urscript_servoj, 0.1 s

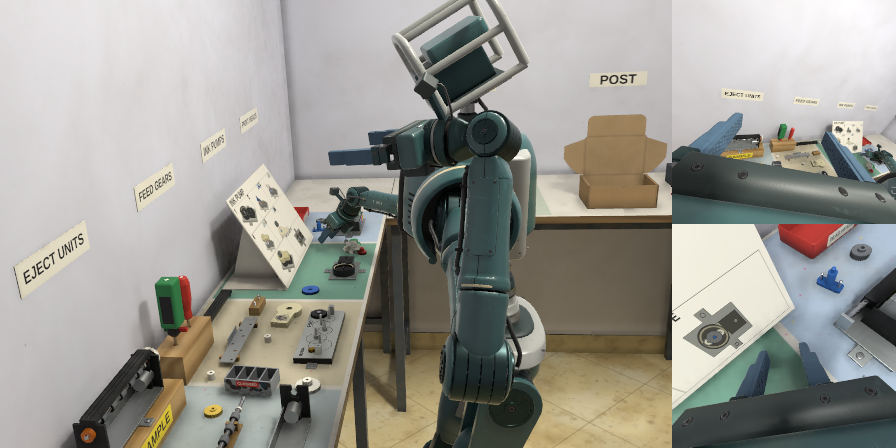R joints 7 48 27 53 -133 47 -15, 415 -758 31, 56 -36 -75, -54 -84 0, 42. L joints 7 68 90 140 -61 90 29, 217 312 561, 90 -43 -12, -43 -90 3, 110. Torso joints 486. Base. Camera 141 1297 780, 11 -94 -32, -99 -10 -6
servoj([0.1208, 0.8430, 0.4749, 0.9245, -2.3177, 0.8193, -0.2632]) # right
rq_move(158) # right
servoj([0.1249, 1.1862, 1.5622, 2.4421, -1.0703, 1.5712, 0.5144]) # left
rq_move(0) # left
set_torso([0.486])
set_base([0.000, 0.000, 0.0000])

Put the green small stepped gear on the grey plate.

servoj([0.0831, 0.8562, 0.5162, 1.0241, -2.3661, 0.8916, -0.1711]) # right
set_base([0.000, 0.000, -0.0001])
